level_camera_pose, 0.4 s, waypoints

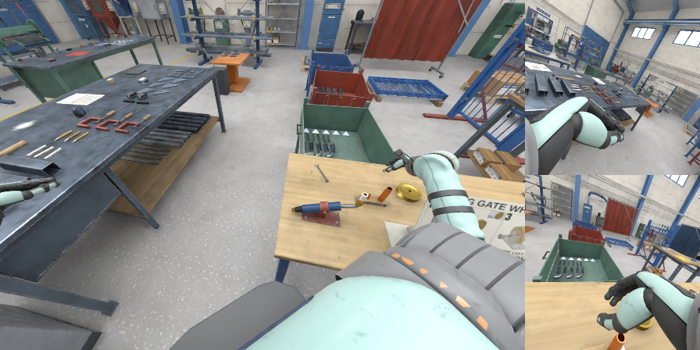R 494 474 494, -28 87 40, 75 -6 66, 21, tips 13 22 104, 20 57 105, 6 56 105. L -477 300 259, 50 31 81, 85 0 -53, 0, tips 12 -34 104, 20 -40 105, 5 -41 105. Base. Head -29 46. Camera 681, 0 72 69, 100 0 0
R623619374472587540575494566021t500500500i500500500m500500500 L381575315550531581585500447000t500500500i500500500m500500500 B500500500 E500500

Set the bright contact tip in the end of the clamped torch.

R623644371494600506556498583021 Lt500496499m500501499 E500499
